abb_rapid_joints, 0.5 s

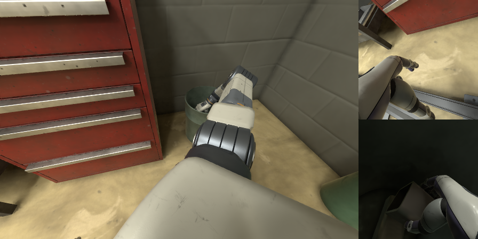R joints -8 89 -58 48 8 62 53, 240 -717 183, 0 0 -100, 81 59 0, 69, tips 16 6 125, 21 90 126, 4 90 126, -13 90 122, -27 89 109. L joints -4 29 -36 136 1 -85 36, 354 121 214, -5 1 -100, -98 19 5, 96, tips 15 12 123, 23 -106 124, 6 -107 125, -10 -40 66, -21 -39 60. Torso joints 113. Base. Head -63 46. Camera 87 -73 825, 32 -62 -72, -89 -46 0
T_ROB_R: MoveAbsJ [-8.4,89.2,-58.4,48.3,8.1,62.4,52.5], vmax, fine, tool0;
T_ROB_R: g_MoveTo 69.1;
T_ROB_R: Set_thumb [16.0,6.1,124.5];
T_ROB_R: Set_index [20.8,90.3,125.7];
T_ROB_R: Set_middle [3.5,90.2,125.7];
T_ROB_R: Set_ring [-12.6,89.6,121.5];
T_ROB_R: Set_little [-27.2,89.0,109.3];
T_ROB_L: MoveAbsJ [-4.4,29.4,-36.3,135.7,1.2,-84.6,35.8], vmax, fine, tool0;
T_ROB_L: g_MoveTo 96.0;
T_ROB_L: Set_thumb [14.7,12.3,122.9];
T_ROB_L: Set_index [23.4,-106.0,124.2];
T_ROB_L: Set_middle [6.5,-106.6,125.0];
T_ROB_L: Set_ring [-10.0,-40.1,66.2];
T_ROB_L: Set_little [-21.3,-38.7,59.5];
Set_torso [112.6];
Set_base [0.0,0.0,0.0];
Set_head [-62.8,45.7];

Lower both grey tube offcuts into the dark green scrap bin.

T_ROB_R: MoveAbsJ [-3.7,80.6,-56.4,38.8,-0.3,64.6,53.4], vmax, fine, tool0;
T_ROB_R: g_MoveTo 54.2;
T_ROB_R: Set_thumb [15.7,39.7,119.4];
T_ROB_R: Set_index [20.6,72.4,125.0];
T_ROB_R: Set_middle [3.9,80.6,124.3];
T_ROB_R: Set_ring [-12.3,85.2,121.5];
T_ROB_R: Set_little [-27.7,89.4,109.1];
T_ROB_L: MoveAbsJ [-4.5,29.5,-36.2,135.6,1.2,-84.4,35.8], vmax, fine, tool0;
T_ROB_L: Set_index [23.4,-106.1,124.2];
T_ROB_L: Set_middle [6.4,-106.8,125.0];
T_ROB_L: Set_ring [-10.0,-40.1,66.0];
T_ROB_L: Set_little [-21.1,-38.7,59.6];
Set_head [-62.6,45.7];
